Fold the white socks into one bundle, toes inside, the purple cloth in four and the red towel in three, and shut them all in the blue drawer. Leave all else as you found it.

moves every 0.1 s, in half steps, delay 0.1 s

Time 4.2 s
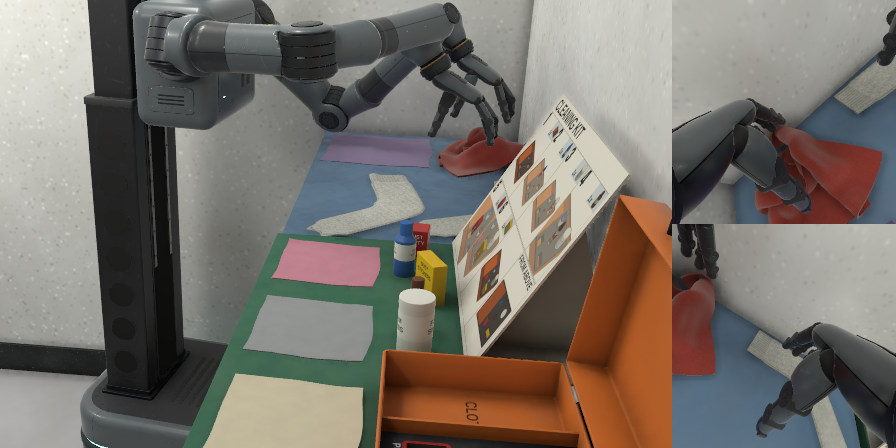C521 R572608653500600500597500474096t517487622i529606624m506607625r482607621e493558588 L590609699500600500403500526096t517513622i529394623m506393625r482393621e508617741

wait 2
Lr501511502
Lr504542495
Lr505563468
Lr504553450
Lr501525456
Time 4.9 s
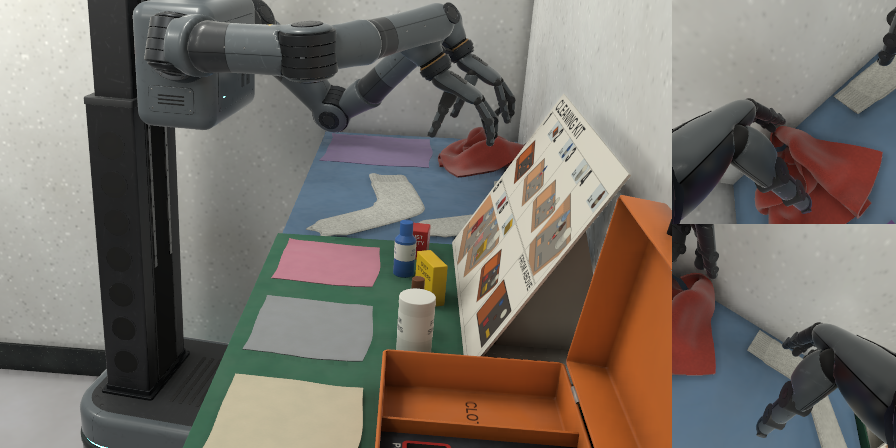C521 R572608653500600500597500474096t517487622i529606624m506607625r482607621e493558588 L590609699500600500403500526096t517513622i529394623m506393625r487448604e508617741

hold
Lr500501493
Lr500500495
Lr500499496
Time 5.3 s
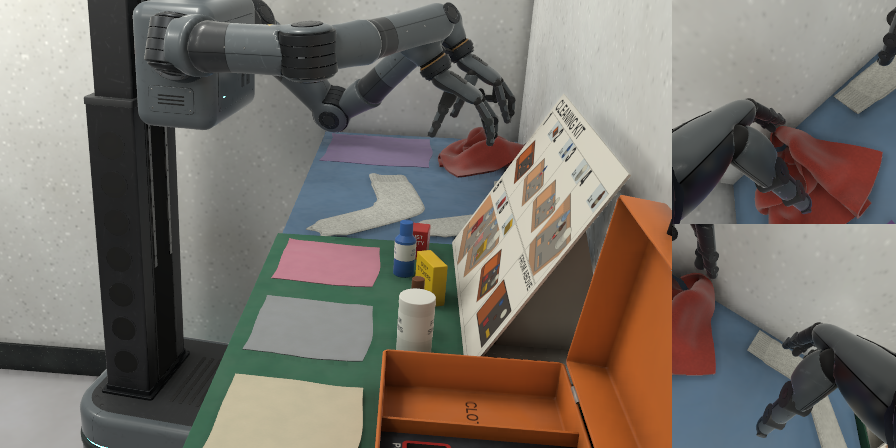C521 R572608653500600500597500474096t517487622i529606624m506607625r482607621e493558588 L590609699500600500403500526096t517513622i529394623m506393625r487461571e508617741

Rr501490501
Rr504458495
Rr505437468
Rr504448448
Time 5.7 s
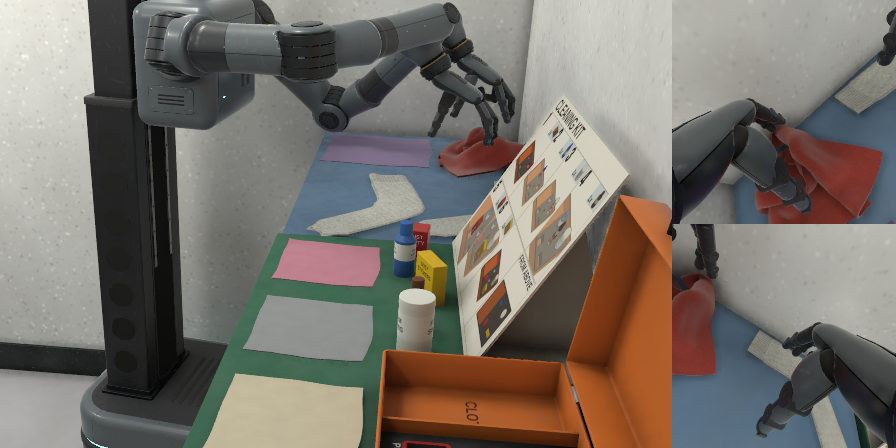C521 R572608653500600500597500474096t517487622i529606624m506607625r485579621e493558588 L590609699500600500403500526096t517513622i529394623m506393625r487460567e508617741

Rr501475453
hold
Rr500500492
hold
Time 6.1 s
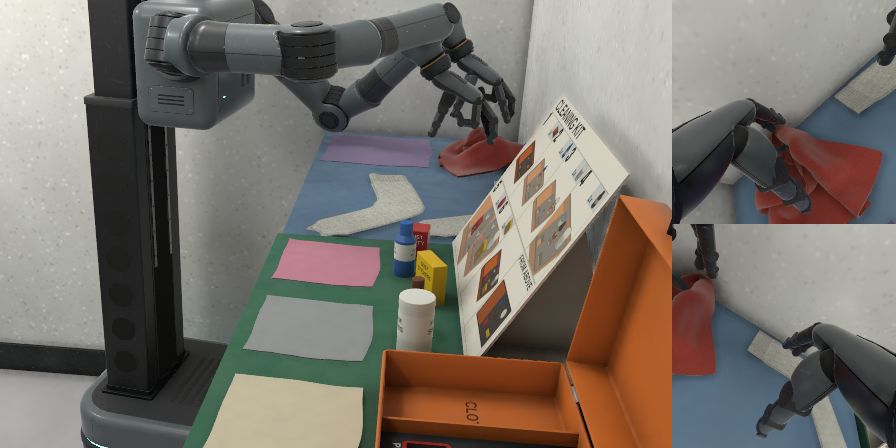C521 R572608653500600500597500474096t517487622i529606624m506607625r487540568e493558588 L590609699500600500403500526096t517513622i529394623m506393625r487460567e508617741

R500496500 L500496500
R500484500e500484500 L500484500e500484500
R500468500e500468500 L500468500e498468501
R498456501e500458500 L498456501e500458500
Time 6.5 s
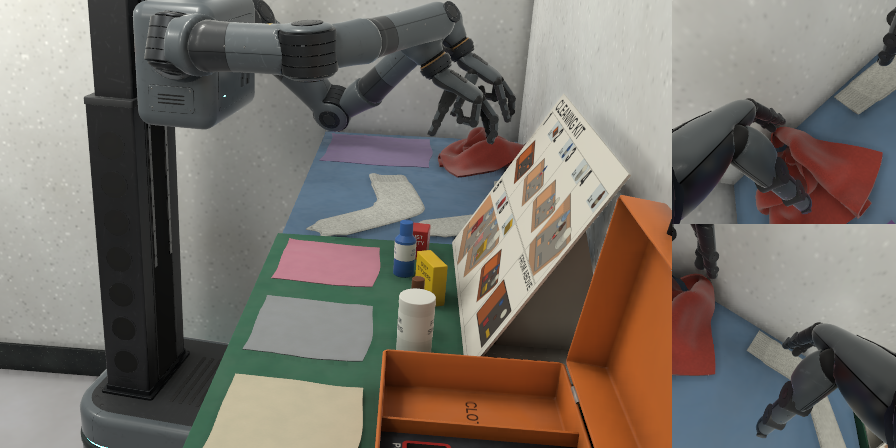C521 R572606653500600500597500474096t517487622i529606624m506607625r487540567e493555588 L590606699500600500403500526096t517513622i529394623m506393625r487460567e508613741

R498448501e500454500 L498448501e504454499
R500450500e500454500 L500450500e504454499
R500454500e500456500 L500454500e502456499
R500458500e500458500 L500458500e500458500
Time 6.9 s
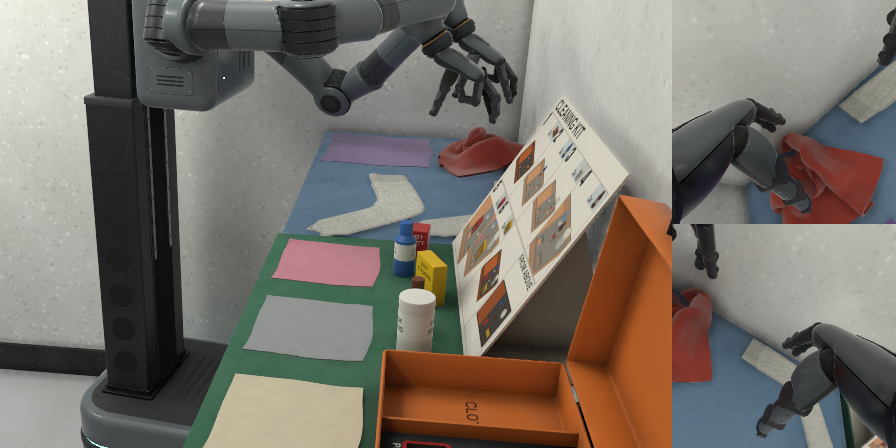C521 R572595653500600500597500474096t517487622i529606623m506607625r487540567e493545588 L590595699500600500403500526096t517513622i529394623m506393625r487460567e509604741

R500458500e500458500 L500458500e500458500
R500460500e500460500 L500460500e498460501
R500460500e500460500 L500460500e498460501
R500462500e500460500 L499464498e498460501
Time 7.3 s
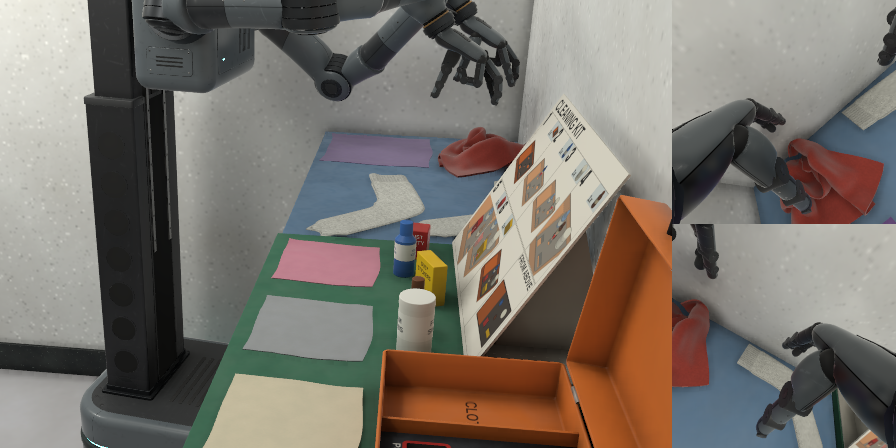C521 R572586653500600500597500474096t517487622i529606624m506607625r487540567e493535588 L590586699500600500403500526096t517513622i529394623m506393625r487460567e509594741

R500472500e500464500 L499472498e494466502
L498486501e494482502
R498498501
hold
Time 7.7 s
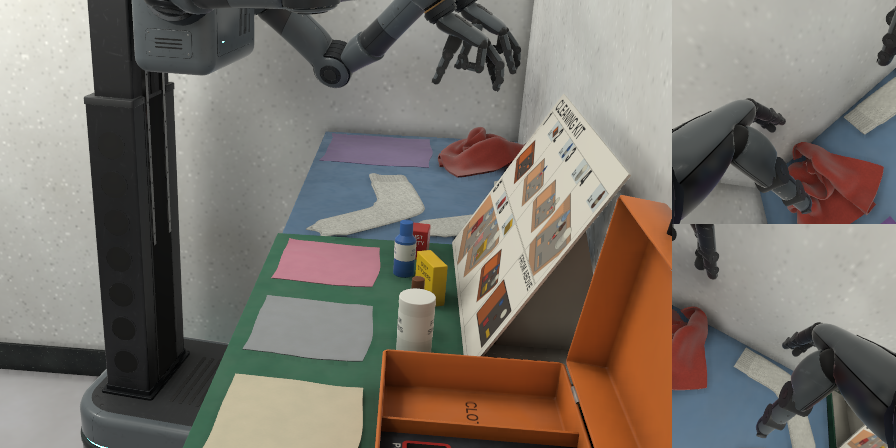C521 R571581653500600500597500474096t517487622i529606623m506607625r487540567e493531588 L590582699500600500403500526096t517513622i529394623m506393625r487460567e508590741

hold
hold
hold
L500498500e498504484
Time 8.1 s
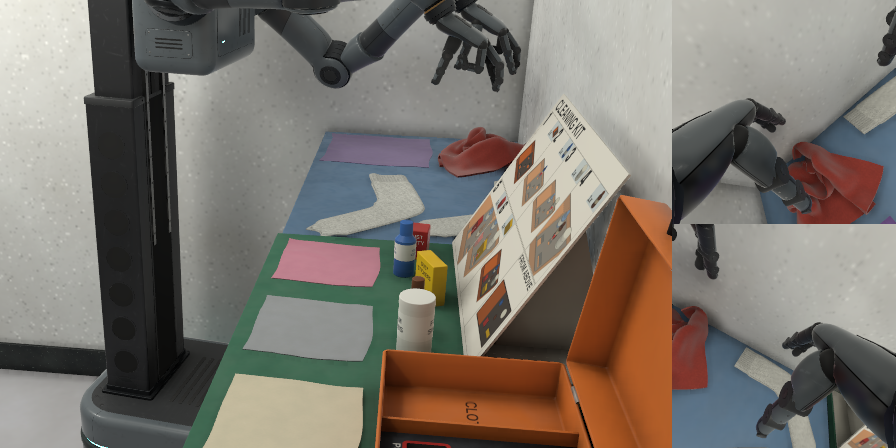C521 R571581653500600500597500474096t517487622i529606623m506607625r487540567e493531588 L590581699500600500403500526096t517513622i529394623m506393625r487460567e508590741

Le493510462
Le492510452
Le490508455
hold
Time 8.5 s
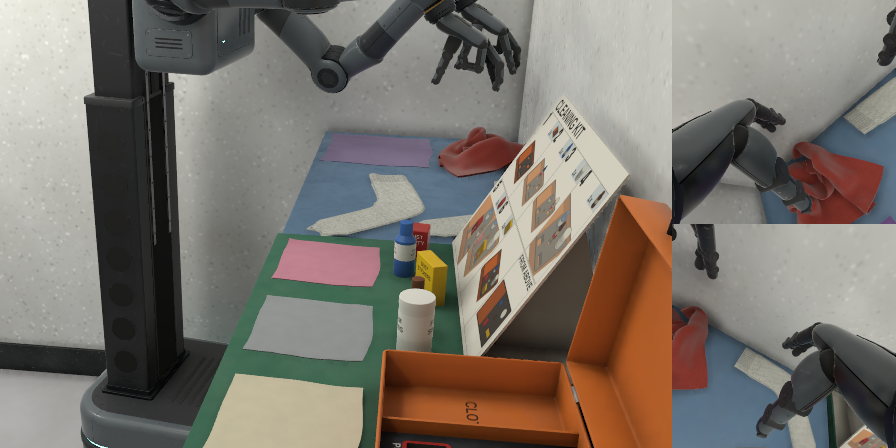C521 R572581653500600500597500474096t517487622i529606623m506607625r487540567e493531588 L590581699500600500403500526096t517513622i529394623m506393625r487460567e506592732

hold
hold
hold
hold
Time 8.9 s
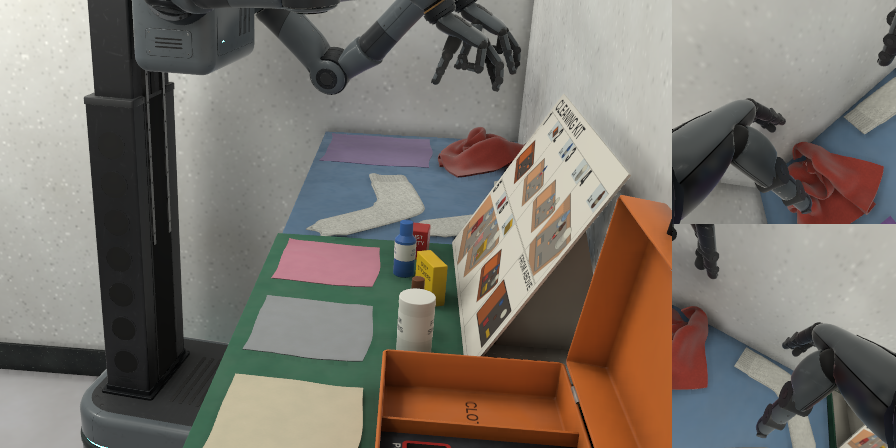C521 R572581653500600500597500474096t517487622i529606623m506607625r487540567e493531588 L590581699500600500403500526096t517513622i529394623m506393625r487460567e506592731

B500500501
B495500510
B486500526
L496498506 B478499544
R493494509 B474499554
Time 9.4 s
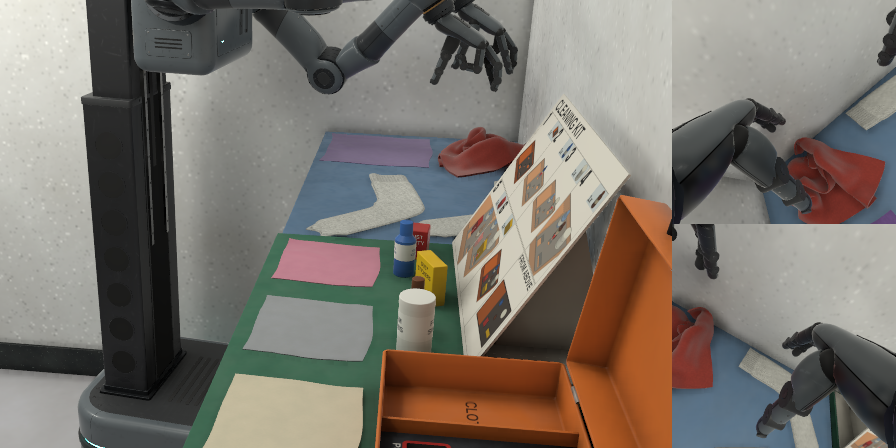C521 R570582660500600500598501479096t517487622i529606623m506607625r487540567e494531594 L586582707499600501402499521096t517513622i529394623m506393625r487460567e497592738

L494496508 B474499553
B478499541
B487500523
R506502492 B493500505
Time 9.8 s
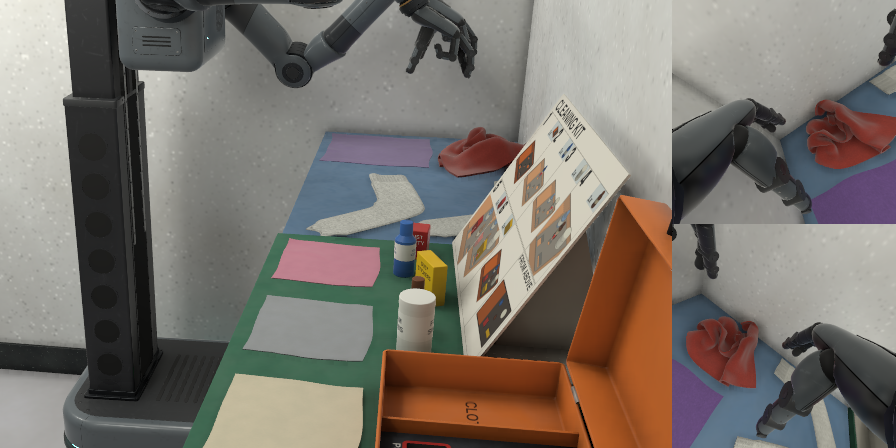C521 R560580686500600499600500494096t517487622i529606623m506607625r487540567e496531606 L569581734500600500400500506096t517513622i529394623m506393625r487460567e481592749

R507502491 L507502491 B489500497
B478500497
B466500499
B455500501
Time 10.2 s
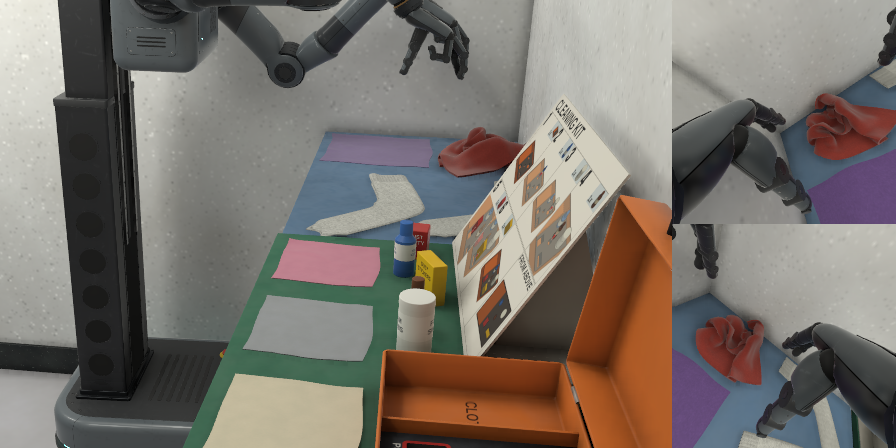C521 R556582684499600500600501493096t517487622i529606623m506607625r487540567e486531606 L565582733499600500400499507096t517513622i529394623m506393625r487460567e472592749

B448500501
B441500501
B437500500
L504504499 B436500500
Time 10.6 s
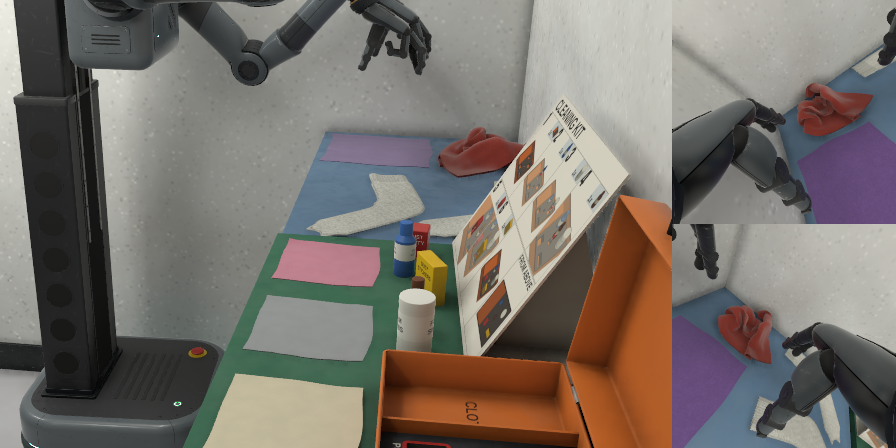C521 R529580686500600500600500493096t517487622i529606623m506607625r487540567e461531608 L539581735500600500400500506096t517513622i529394623m506393625r487460567e447592751

B439500500
B442500500
B447500500
B456500500
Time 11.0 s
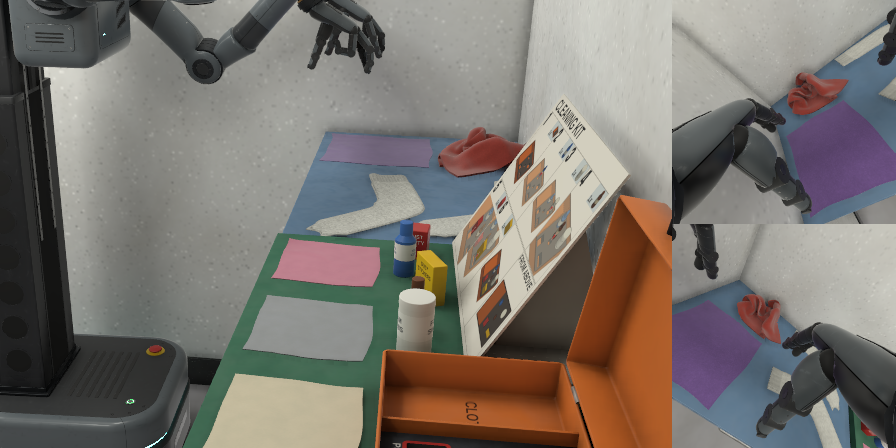C521 R503581688500600500600500493096t517487622i529606623m506607625r487540567e436531609 L512581737500600500400500507096t517513622i529394623m506393625r487460567e421592752

B465500500
B476500500
R504504501 B489500500
B498500497
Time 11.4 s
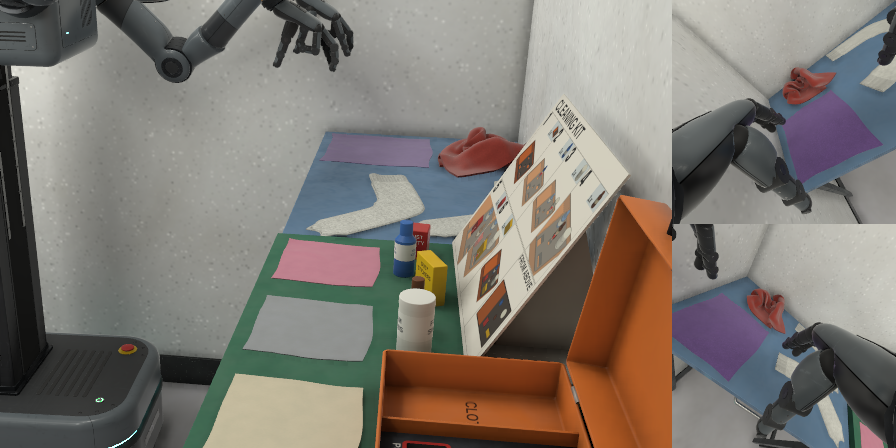C521 R489580689500600500600500493096t517487622i529606623m506607625r487540567e425531610 L498581737500600500400500506096t517513622i529394623m506393625r487460567e410592753

B502500491
B504500483
B506500474
R497498497 L497496497 B507500466
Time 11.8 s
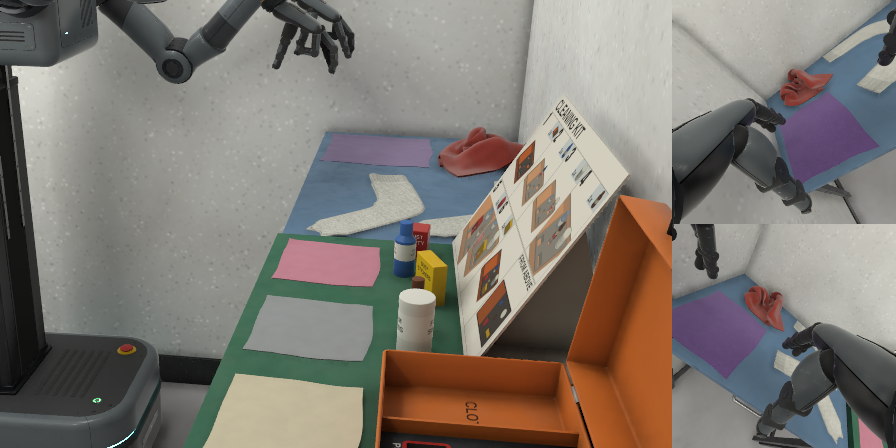C521 R491581684500600500600500490096t517487622i529606623m506607625r487540567e422531606 L502582732500600500400500510096t517513622i529394623m506393625r487460567e414592750

R501500496 L501498496 B509499460
B510499454
L501502497 B511499448
R499500498 B513499443
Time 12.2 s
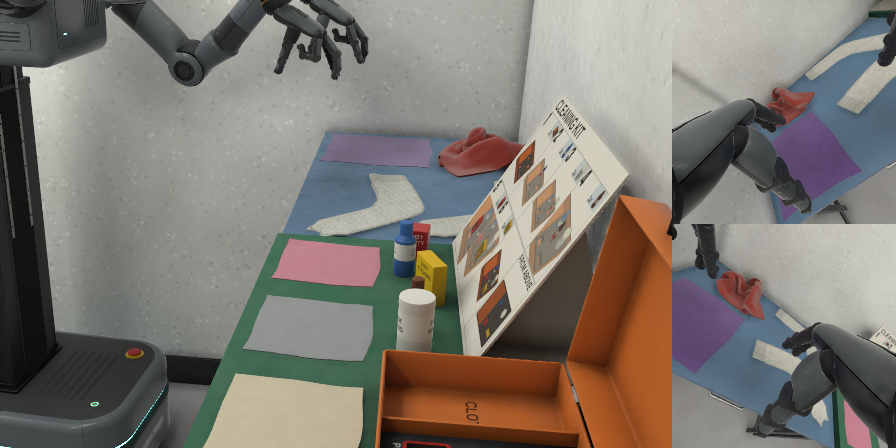C521 R492581663500600500597500477096t517487622i529606623m506607625r487540567e414531594 L509581709500600500403500523096t517513622i529394623m506393625r487460567e426592738

B514499437
B514499433
R499500498 L499500498 B516499428
B517499425
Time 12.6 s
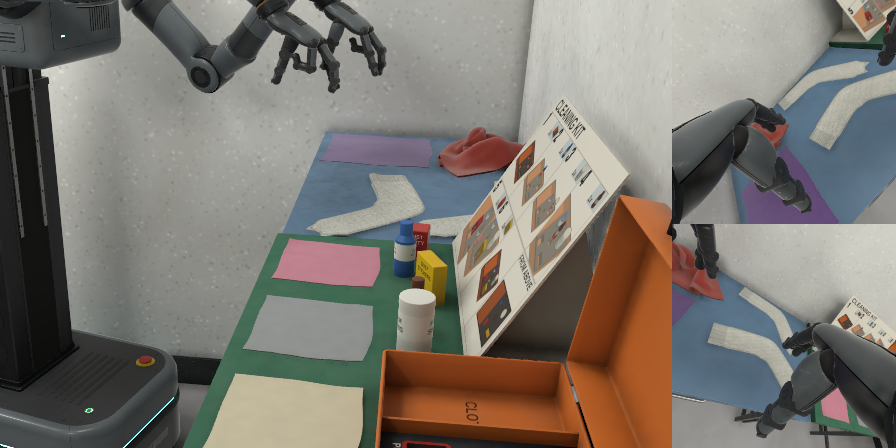C521 R489581632500600500591500458096t517487622i529606623m506607625r487540567e398531579 L515581674500600500409500542096t517513622i529394623m506393625r487460567e440592717

R499500498 B517499422
L499498498 B517498420
L497498499 B517498418
B518498419
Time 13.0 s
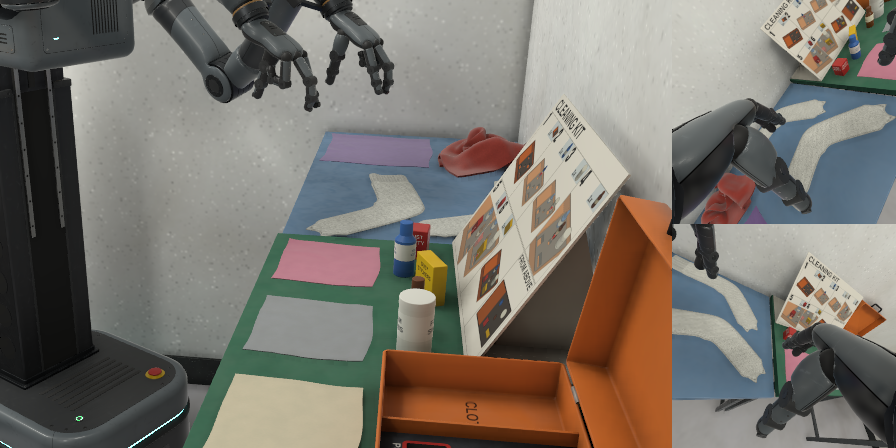C521 R478581595500600500578500438096t517487622i529606623m506607625r487540567e376531567 L514581630500600500422500562096t517513622i529394623m506393625r487460567e451592690

B518498421
B517498421
B517498422
B516498425
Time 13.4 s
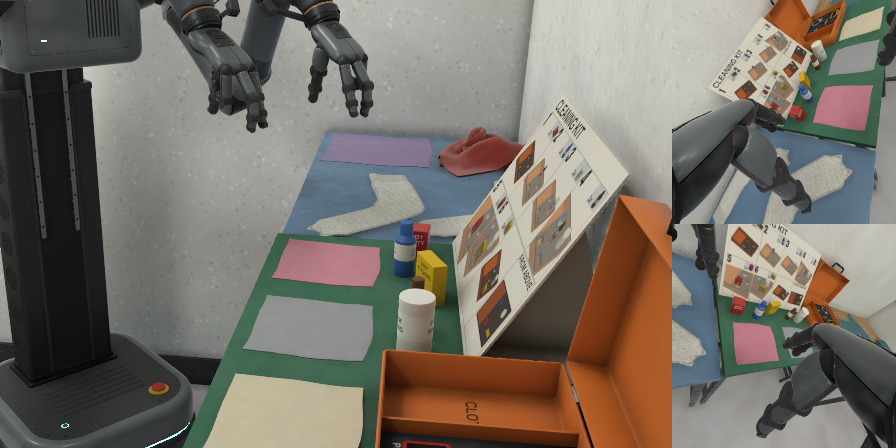C521 R457581562500600500560500420096t517487622i529606623m506607625r487540567e352531559 L500582586500600500440500580096t517513622i529394623m506393625r487460567e455592660

B515498429
B515498432
L501498502 B514499437
B513499442
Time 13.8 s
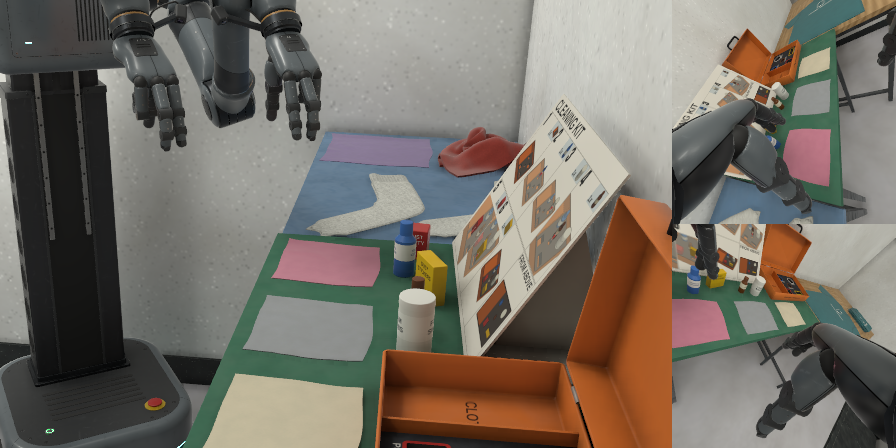C521 R433581538500600500541500409096t517487622i529606623m506607625r487540567e330531558 L480581552500600500459500591096t517513622i529394623m506393625r487460567e452592635

B512499446
B510499452
L501500502 B508499459
R501498504 B507499466
